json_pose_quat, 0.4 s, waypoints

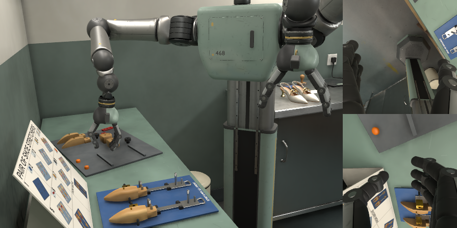R 412 -413 975, 11 -10 -99, -67 73 -15, 37, tips 0 -28 145, 23 27 147, 0 26 147, -23 27 147. L 498 255 1207, 0 0 -100, 0 -100 0, 126, tips 0 76 145, 23 -74 147, 0 -74 147, -23 -74 147. Base. Camera 1325 354 1429, -85 -45 -29, -45 89 -4
{"right": {"position": [0.412, -0.413, 0.975], "rotation": [0.033, -0.363, 0.929, -0.067], "gripper": 0.037, "thumb": [0.000, -0.028, 0.145], "index": [0.023, 0.027, 0.147], "middle": [0.000, 0.026, 0.147], "ring": [-0.023, 0.027, 0.147]}, "left": {"position": [0.498, 0.255, 1.207], "rotation": [0.000, 1.000, 0.000, -0.001], "gripper": 0.126, "thumb": [0.000, 0.076, 0.145], "index": [0.023, -0.074, 0.147], "middle": [0.000, -0.074, 0.147], "ring": [-0.023, -0.074, 0.147]}, "base": [0.000, 0.000, 0.000]}

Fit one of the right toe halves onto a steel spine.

{"right": {"position": [0.341, -0.519, 0.981], "rotation": [0.051, -0.574, 0.815, -0.061], "thumb": [0.000, -0.029, 0.145]}, "left": {"position": [0.498, 0.255, 1.208], "rotation": [0.000, 1.000, 0.000, 0.000]}}
